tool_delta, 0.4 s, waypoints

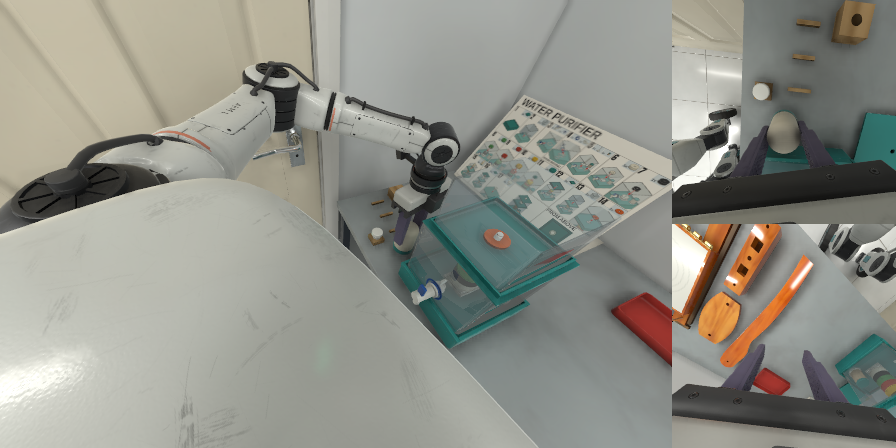R 497 310 -88, 13 98 17, -79 0 62, 67. L 186 494 396, 0 100 0, 81 0 58, 50. Base. Head 54 49. Camera 568, 0 75 66, 100 0 0

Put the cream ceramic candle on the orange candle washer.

R500500500 L491500336500500502490 B500500500
